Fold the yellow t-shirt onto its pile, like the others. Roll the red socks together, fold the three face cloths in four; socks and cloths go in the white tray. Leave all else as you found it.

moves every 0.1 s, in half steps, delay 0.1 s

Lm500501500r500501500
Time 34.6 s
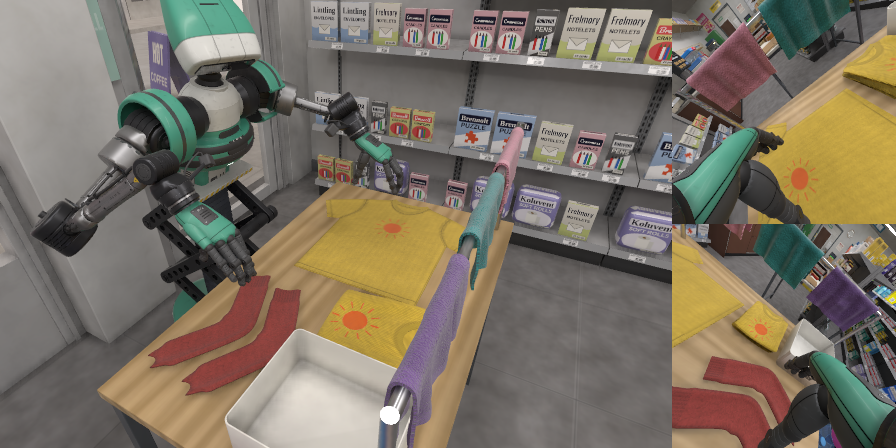C533 R445626404499600501588501453096t515488623i521606624m504606625r487607622l472604602e353620430 L527627491500600500411500546096t515512623i521394624m504394625r487393622l472396602e507611583

R503500502t500502501i500499500m500499500r500498500l500499501 L502500501t500497501i500501501r500502500l500502501
R509500504t500509503i500495502m500497501r500495500l500497502 L505500503t500490503i500505502m500503501r500505500l500503502
R521502509t500504501i500496501m500495500 L513502506t500496501i500504501m500504500
R533502512t500510502i500492502r500495500l500496502 L520504510t500491502i500508502m500505500r500505500l500503502
R547504516t500501500i500497500m500499500r500498500l500499501 L526508512t500500499i500503500m500501499r500502500l500501500
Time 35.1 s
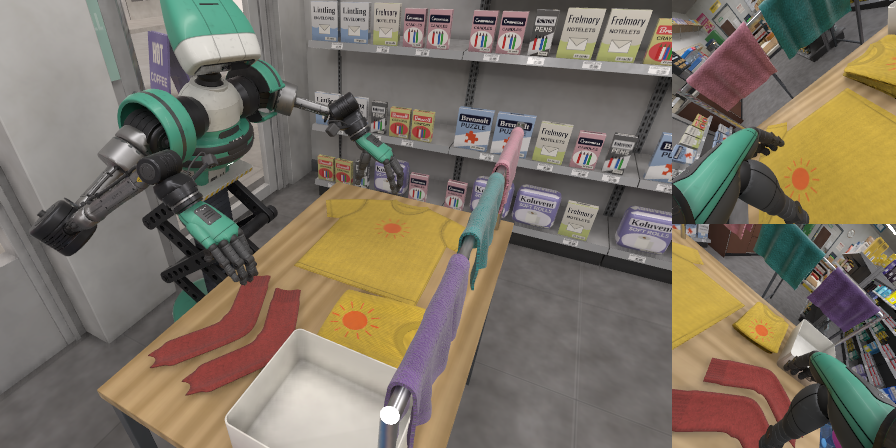C533 R447627405499600501588501453094t515493625i521602625m504604626r488602622l472602604e353619429 L528627492500600500411500546093t515505625i521398625m504396626r488398622l472398604e507611583

R558506521i499500500r500497500l500498501 L531510515t500501500i500500499r500503500l500503501
R558506521t500506501i500498500m500498500r500497500l500497501 L531508515t500493501i500503500m500502500r500503500l500503501
R550504518t500498500i500499500m500498500l500498501 L528508516t500499499i500501499m500504500l500497499
R544504517t500500499i500498499m500496499 L523506512t500495501i500504501m500503501l500500501
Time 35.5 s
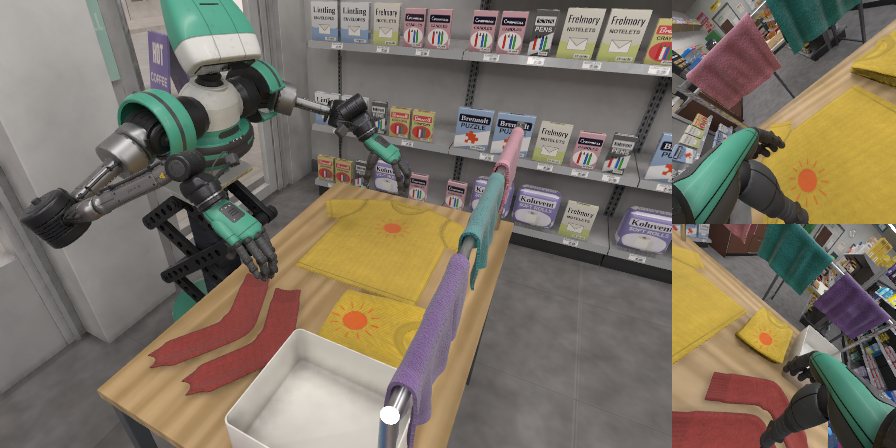C533 R457628408499600500589501454089t515496625i521599626m504602626r488599622l472598606e357608423 L534629495500600500411500546089t515504625i521402625m504398625r488401622l472401605e507611587

R541504517i500499500m500496500r500499500l500501499 L521506511t500484501i500510501m500506501r500503500l500503502
R539504513i500497500m500495500r500497500l500499500e516314494 L524506511t500500499i500502500m500505500l500501500
R540502512t500502499m500496500e538316508 L526508512t500499500i500501500m500501500l500503501
R551506521t500508501i500495500e558370509 L525508513t500491499i500505500m500504500
